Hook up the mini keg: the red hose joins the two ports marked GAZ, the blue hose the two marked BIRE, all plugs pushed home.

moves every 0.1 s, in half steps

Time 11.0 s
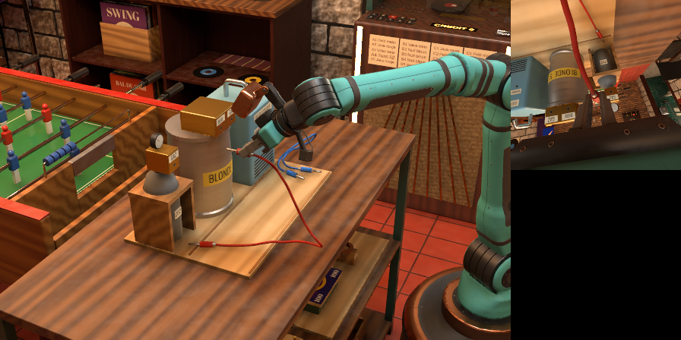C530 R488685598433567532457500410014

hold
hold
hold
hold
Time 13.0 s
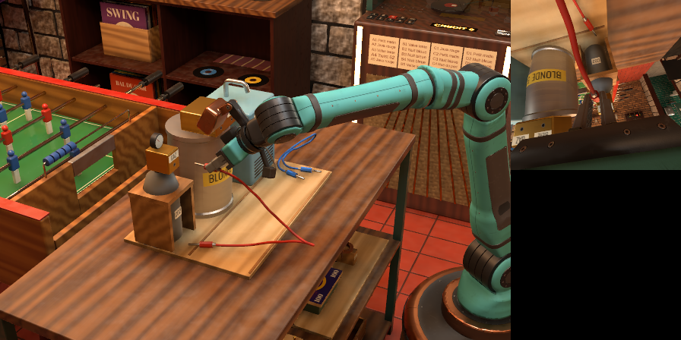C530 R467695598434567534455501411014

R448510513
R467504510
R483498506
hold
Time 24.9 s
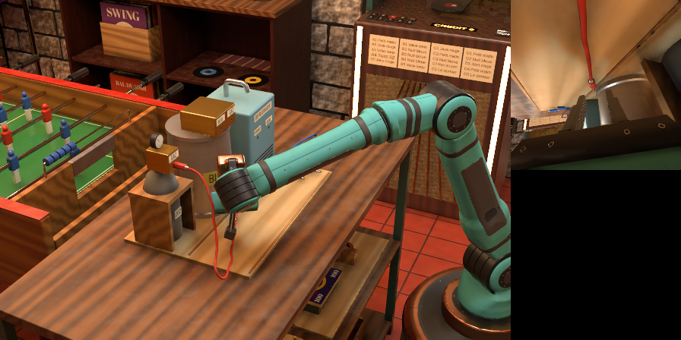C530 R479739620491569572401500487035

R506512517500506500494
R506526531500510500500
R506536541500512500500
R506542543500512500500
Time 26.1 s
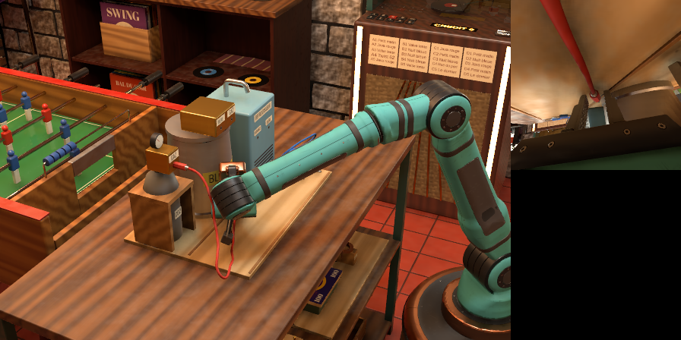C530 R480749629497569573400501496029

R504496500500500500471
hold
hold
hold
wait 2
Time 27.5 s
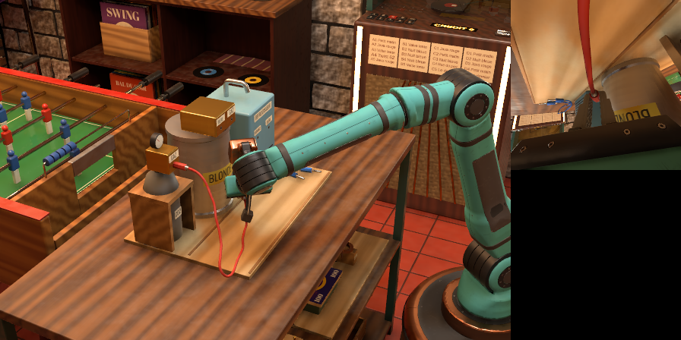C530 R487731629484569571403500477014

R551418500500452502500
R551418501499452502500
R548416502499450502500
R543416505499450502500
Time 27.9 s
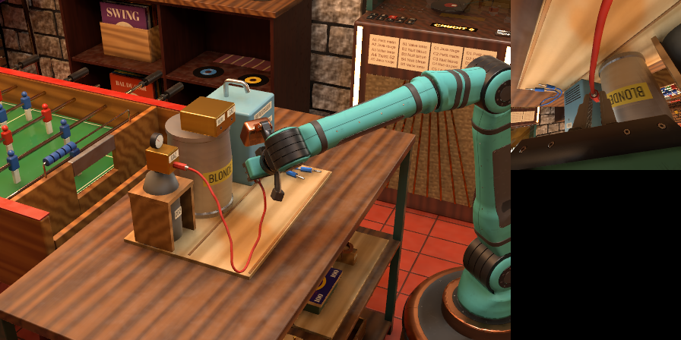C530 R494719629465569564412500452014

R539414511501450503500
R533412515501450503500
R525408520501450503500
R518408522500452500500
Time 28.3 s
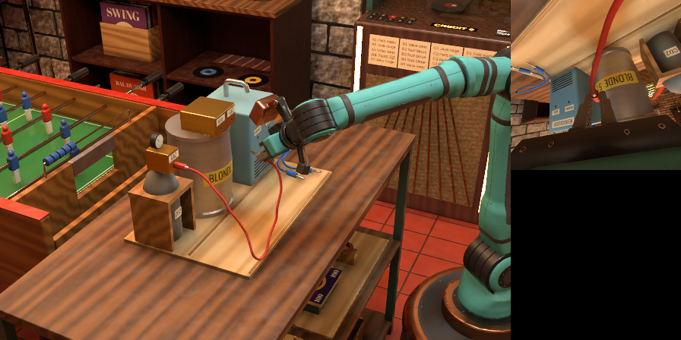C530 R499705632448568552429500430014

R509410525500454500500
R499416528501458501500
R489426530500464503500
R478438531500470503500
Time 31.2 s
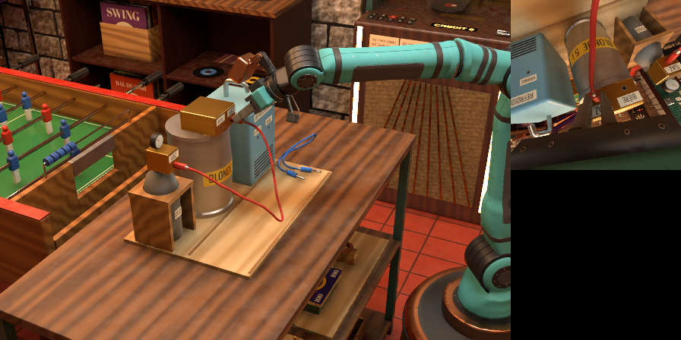C530 R482687645430567524457487411014

R492498506528502489500
R499498503522500489500
R504496500
R506496499504498498500
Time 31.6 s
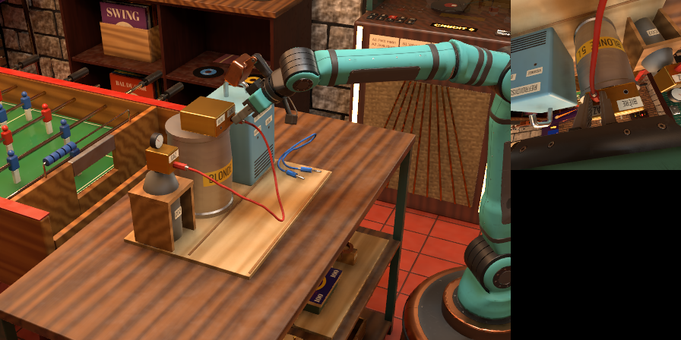C530 R482687645434568532456499410014

hold
hold
hold
R504496503
R504496503500500500517
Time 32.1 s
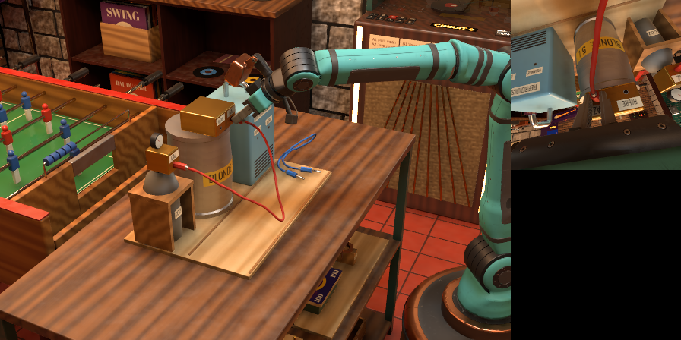C530 R482687645434569531457499410014

hold
hold
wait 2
R509490496
R521480492
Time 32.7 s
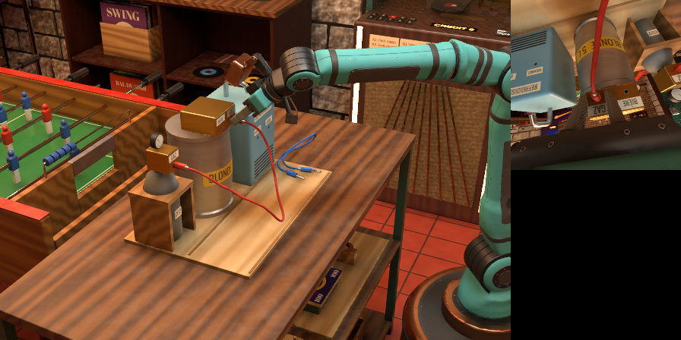C530 R483687645434569531456499410031

R539468488500502500500
R556466491
R569488504499506498500
R575520526499508498500
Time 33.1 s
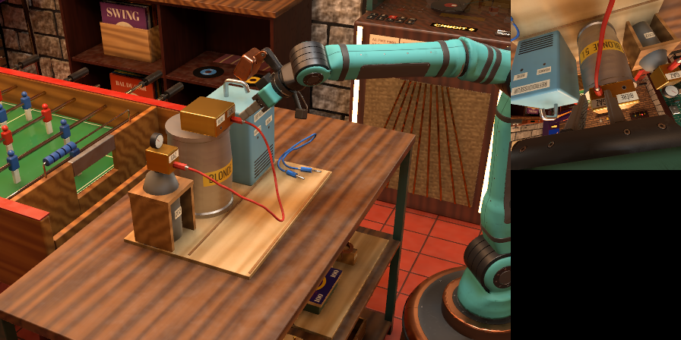C530 R490683644435569532455499410031

R578556548501512497500
R579580563501514497500
R578596569501516497500
R578602569499516498500
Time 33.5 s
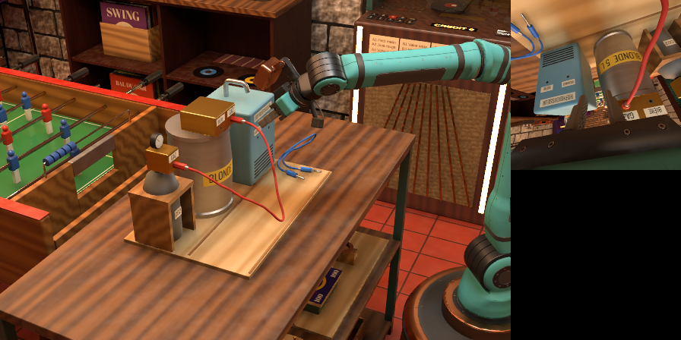C530 R502694652438569537449500414031

R575606568499516498500
R572608566499516498500
R570612564501514497500
R567614563501514497500
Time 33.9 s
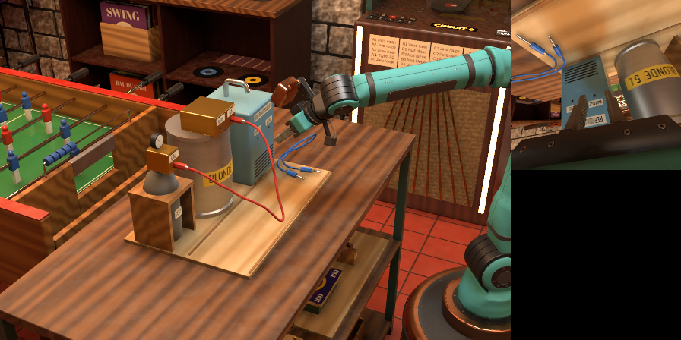C530 R513711663442570541442500419031

R565614560499512498500
R562612557499512498500
R554600547499510498500
R547584540500508500500
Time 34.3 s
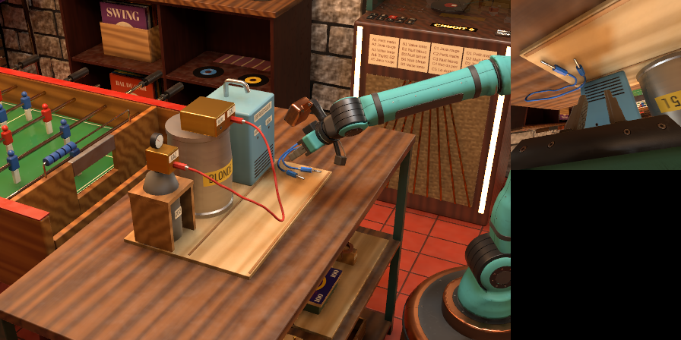C530 R522730672445571545437500422031

R534562529500506500500
R524542519
R515522511500504497500
hold
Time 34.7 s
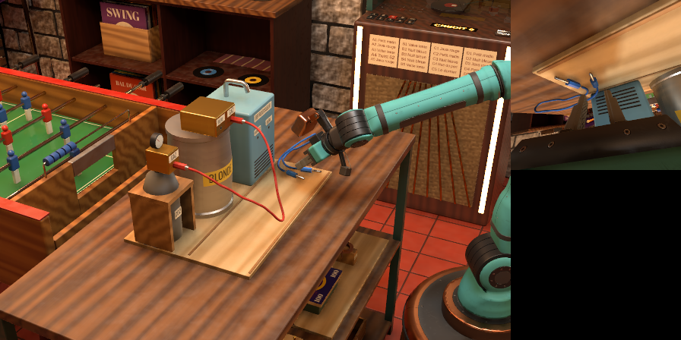C530 R527738676446571546435500424031

hold
R503498500500500500500
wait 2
R494504505500500500497
R486512512
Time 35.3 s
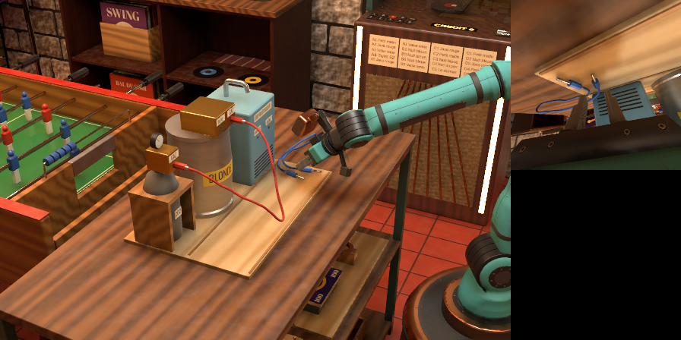C530 R527739677447571546434500425028

R473528524501498502500
R464538532
R462544533500498503500
R468542527
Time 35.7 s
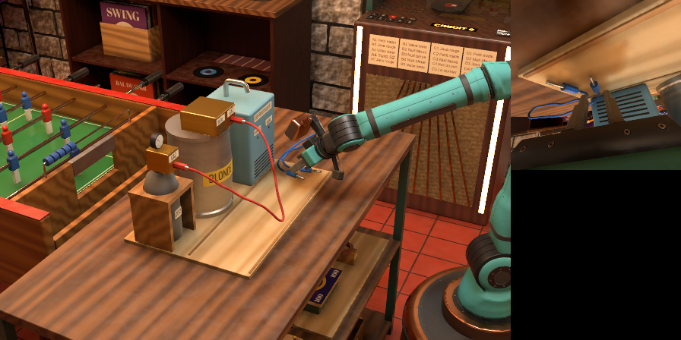C530 R522745681446571546435500424028

R477532520
R488522513
hold
hold
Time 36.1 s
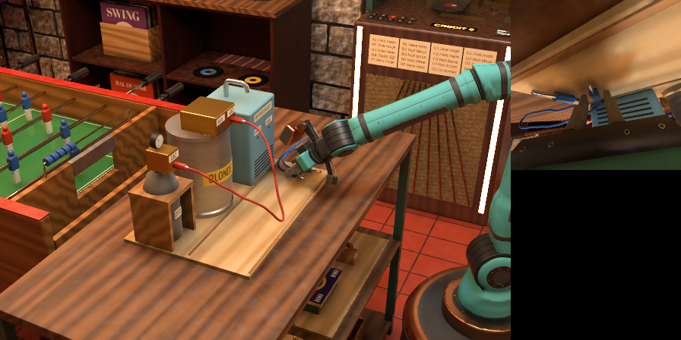C530 R518749684446570546435500424028

hold
R503498500500500500471
hold
hold
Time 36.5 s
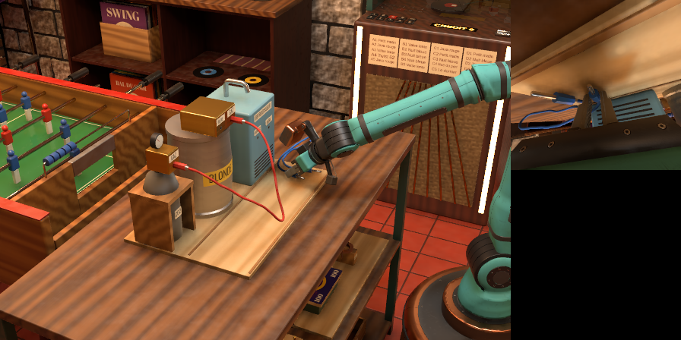C530 R518750684446570546435500424015

hold
R500496500
R502492499500504500500
R502488496500512500500
R505480493500522500500
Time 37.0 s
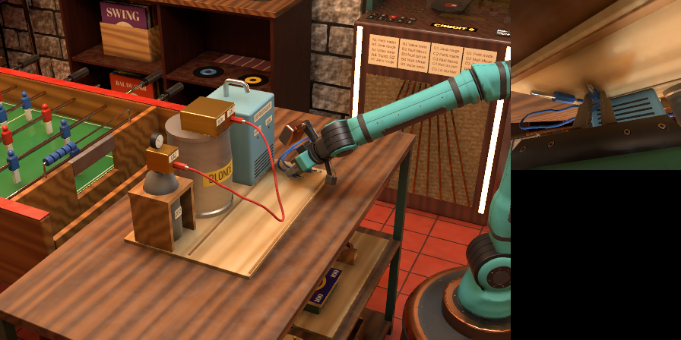C530 R518749684447571547434500425014

R506476489500532500500
R509476486500540500500
R508480483500546500500
R507486482501550498500
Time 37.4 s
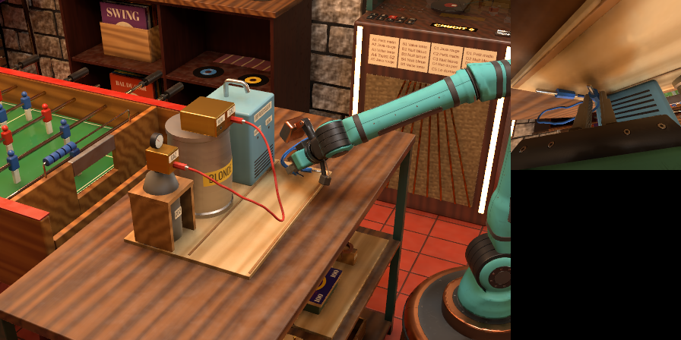C530 R519746682455571555422499437014

R508490483503550500500
R509494482503550499500
R510496483500550500500
R509496482500550500500
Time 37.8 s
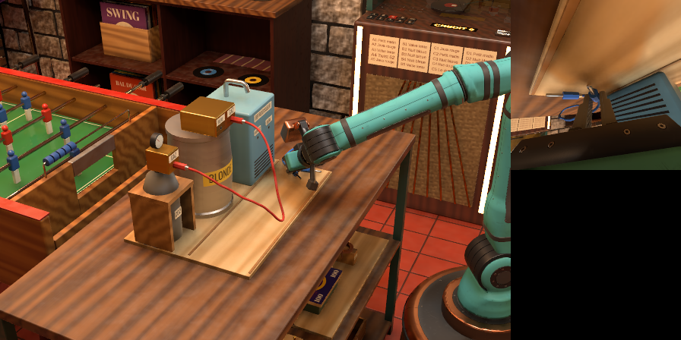C530 R520745679474570566407500464014

R509498482500550500500
R510498482501550498500
R510498482500550498500
R509500481500550498500
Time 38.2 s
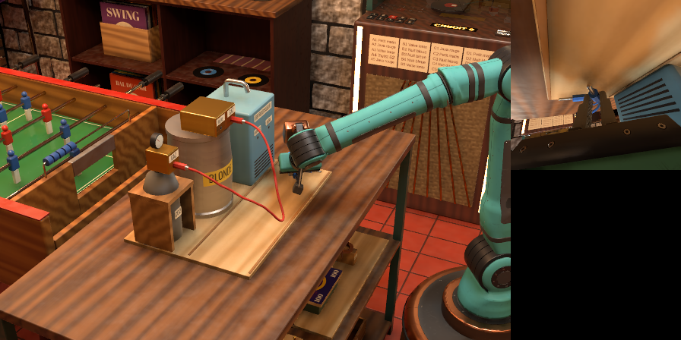C530 R521745676493570571400500491014

R510500481500550500500
R510502480500548500500
R511502481500550500500
R510506481500550500500
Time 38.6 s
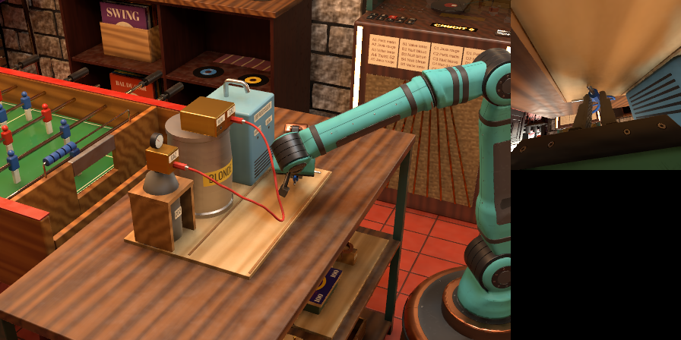C530 R523745673512570570402499518014

R509510480500550498500
R508516482500544498500
R508518485499538498500
R506514489500530500500
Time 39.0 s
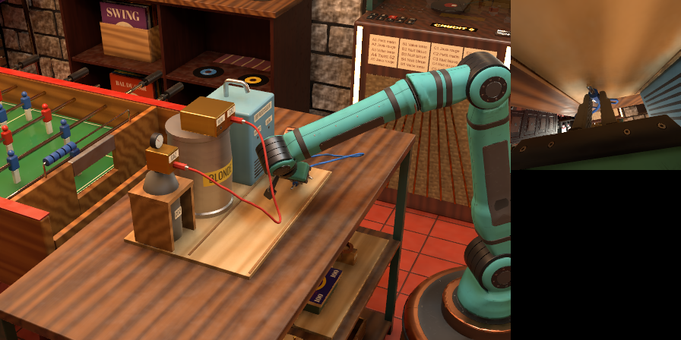C530 R524748670530570565409500542014

R506510493500520500521
R504506495500512500500
hold
hold
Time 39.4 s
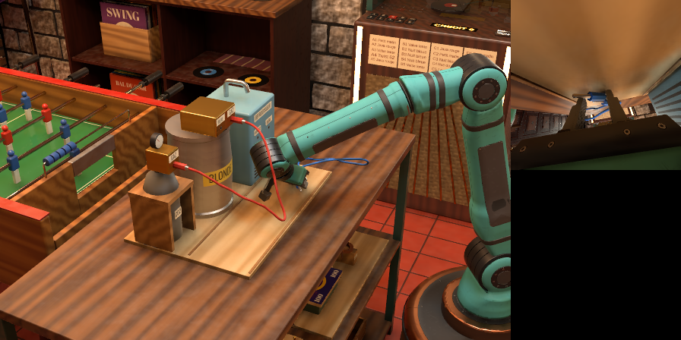C530 R524750669536570562414500550035

hold
hold
hold
hold
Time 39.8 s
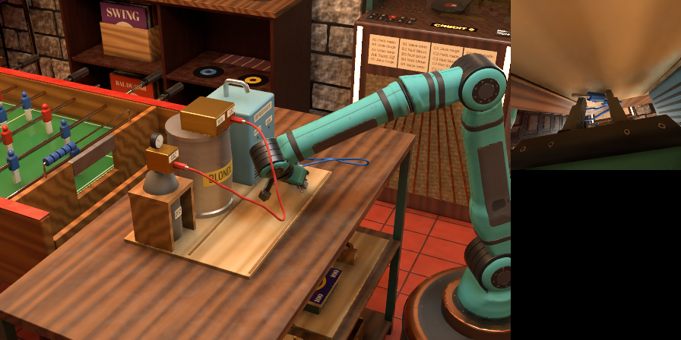C530 R524750669536570562414500551035

hold
hold
hold
R503484501
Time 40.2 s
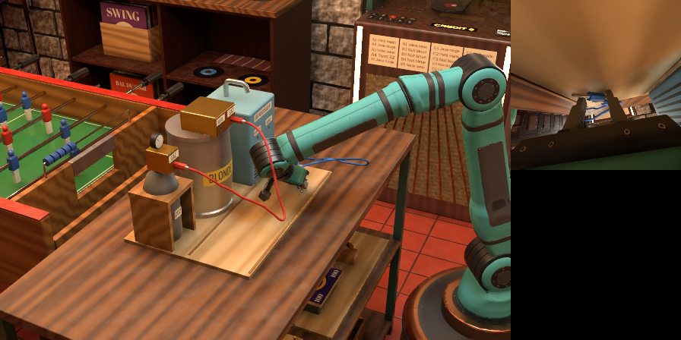C530 R524750669536570562414500551035

R503470501
R504448500498496501500
R507436500498490501500
R512442500500478500500
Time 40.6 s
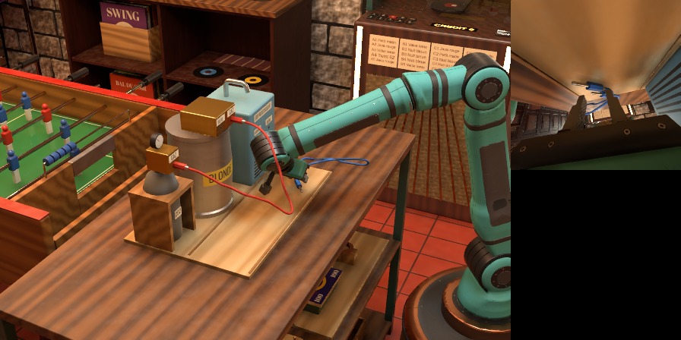C530 R524743668535571562413500549035

R516458500500468500500
R520476499500458500500
R522488499500452500500
R523496498500450500500
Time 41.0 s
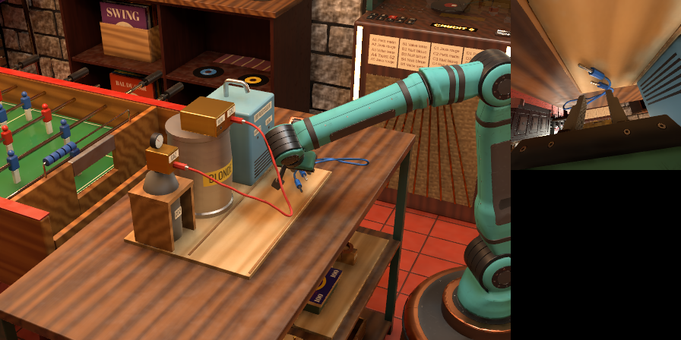C530 R527738668522571567405500530035

R523498495500448500500
R523498494500448502500
R523498494500448502500
R524498494500448502500
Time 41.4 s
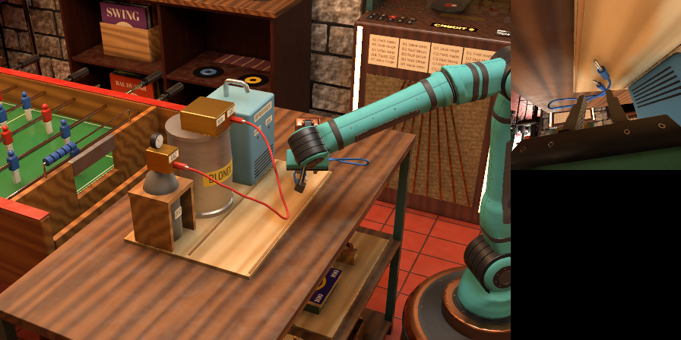C530 R530738668502570571400500502035

R522498494500448500500
R522498493498448500500
R523498493498446500500
R524498491498448502500
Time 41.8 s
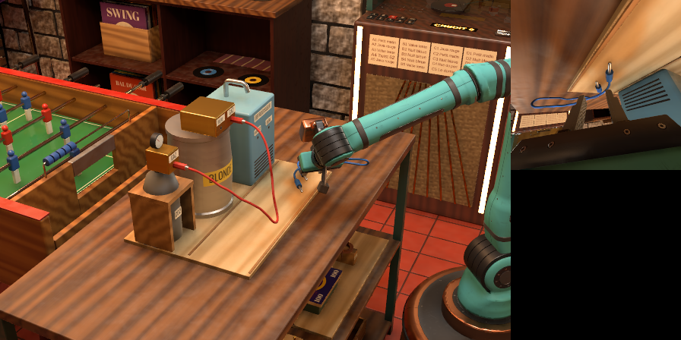C530 R533739666481571568404501473035

R524496490499448502497
R523496489499448502500
R525498489500448500500
R524498488500448500500
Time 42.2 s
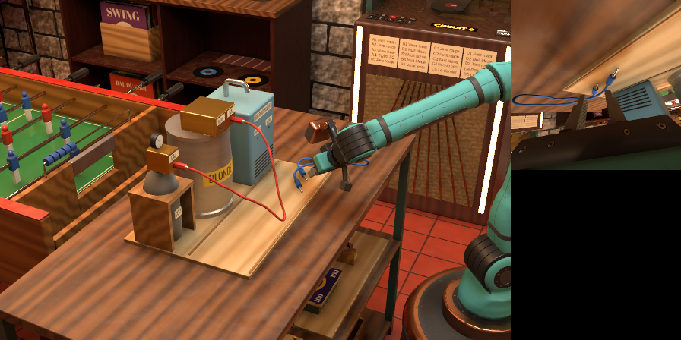C530 R537739665463571560416501446032

R525498487499448502500
R527498487499446502500
R527496487499446502500
R528496486499448501500
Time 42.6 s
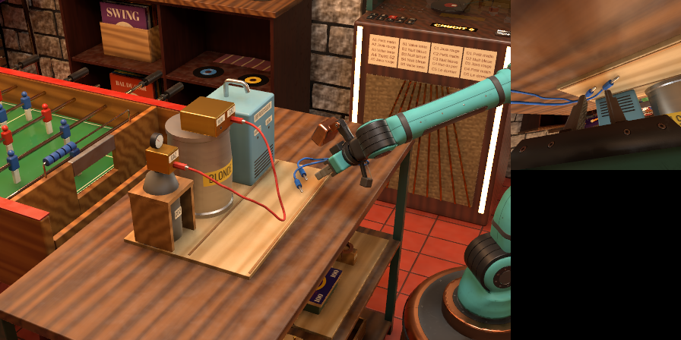C530 R540739663447571546435501424032

R527498485498448501500
R523498488498448501500
R521498489500448500500
R514496492500448500500
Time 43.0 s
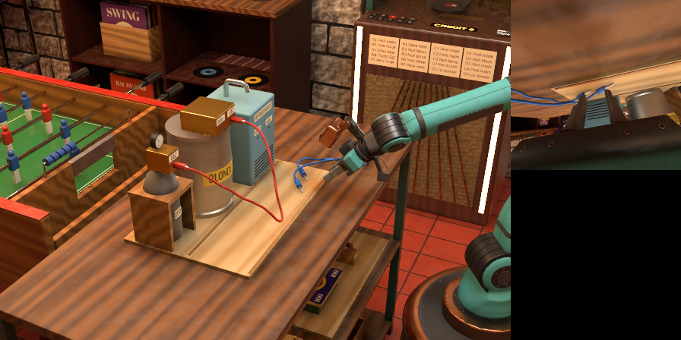C530 R544739661436571529459500409032

R507498495500448500500
R497498499500448500500
R489498505500450500500
R482496510500452500500
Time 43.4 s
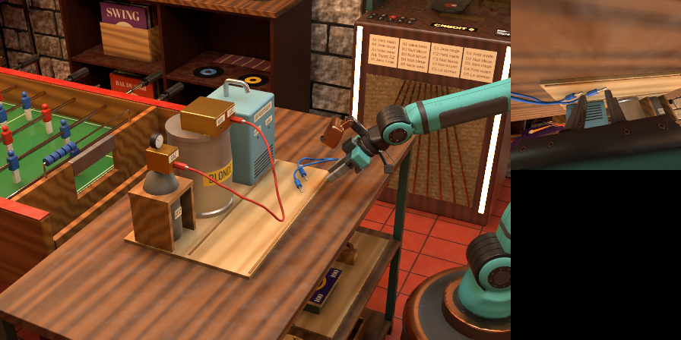C530 R544739661431572509487500401032

R477496511500452502500
R473496514500452502500
R472498514500450502500
R471496514500448502500
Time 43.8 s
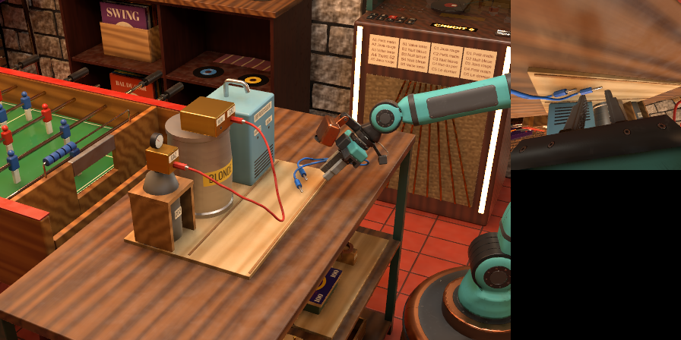C530 R540739663431572491513500401032

R470496514500448502500
R470496514500448502500
R472498517500448500500
R473496516500446500500
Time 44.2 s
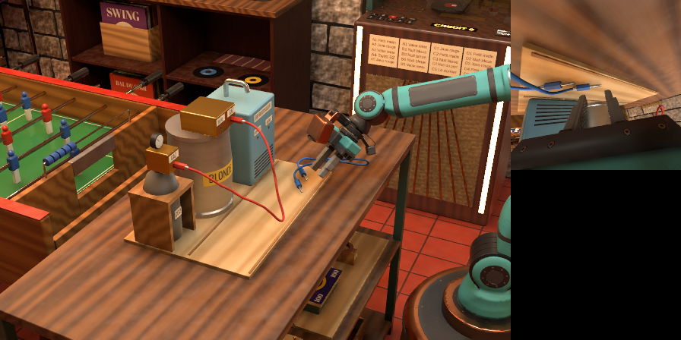C530 R535739665436572472541500409032

R475498517500446500500
R475498516500446500500
R476498518498448499500
R477498517498448499500
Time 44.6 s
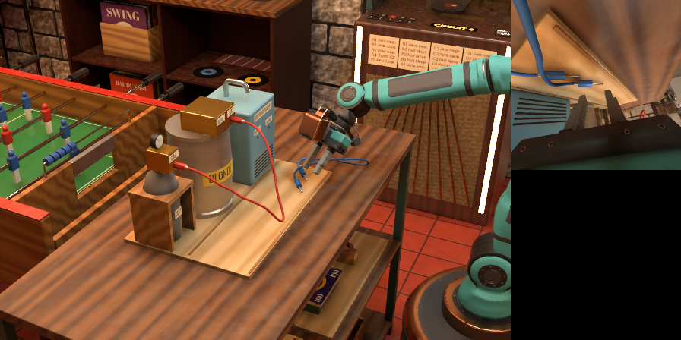C530 R531739668448572454566501425032

R476498519499450499500
R479498518500452500500
R483500517500458500500
R488498511500468500500
